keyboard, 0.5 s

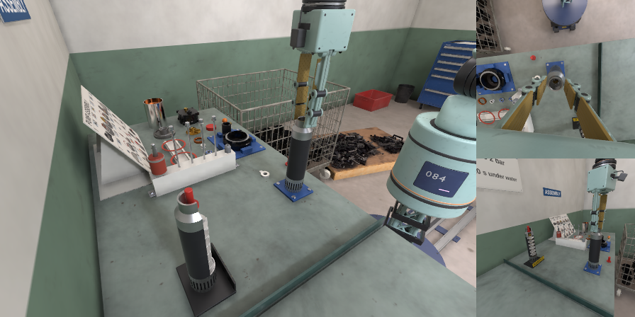R 181 240 580, 0 100 0, 28 0 -96, 50. Base. Camera 508, 0 55 83, 100 1 0

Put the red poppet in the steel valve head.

> d4 r40 w47 x19
